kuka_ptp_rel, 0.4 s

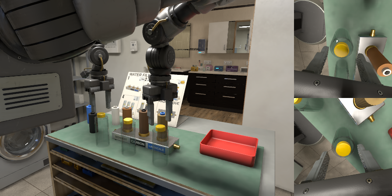R joints 111 20 -118 122 -62 6 -66, 439 -153 174, 0 0 -100, 96 -27 0, 60. L joints 110 15 -114 130 -63 3 111, 386 120 176, 0 0 -100, 100 -1 0, 59. Torso joints 803. Base. Camera -55 -561 402, 71 67 -23, 69 -73 -1

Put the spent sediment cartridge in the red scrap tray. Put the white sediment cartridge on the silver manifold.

R: PTP_REL {A1 0.36, A2 -8.15, A3 5.46, A4 -9.02, A5 -2.97, A6 6.53, A7 48.25}
R: GRIP(59.5)
L: PTP_REL {A1 2.70, A2 7.75, A3 -2.27, A4 -8.67, A5 -1.49, A6 5.89, A7 -12.29}
L: GRIP(59.5)
